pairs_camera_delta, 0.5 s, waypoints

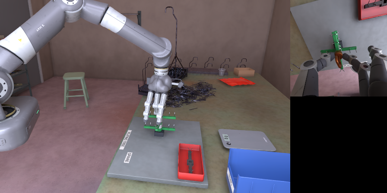R 68 65 1043, -1 94 35, -40 32 -86, 22, tips 0 -24 175, 30 97 176, 0 21 178, -30 95 176. Base. Camera 574, 1 -93 -36

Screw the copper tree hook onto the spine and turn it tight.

position x=+0 y=+0 z=+0 rotation rx=-0.4 ry=+35.0 rz=+12.9 grip=+8 thumb thumb_x=+0 thumb_y=-5 thumb_z=+0 index index_x=+0 index_y=+0 index_z=+0 middle middle_x=+0 middle_y=+4 middle_z=+0 ring ring_x=+0 ring_y=+0 ring_z=+0 | base forward=+0 left=+0 turn_left=+0.0
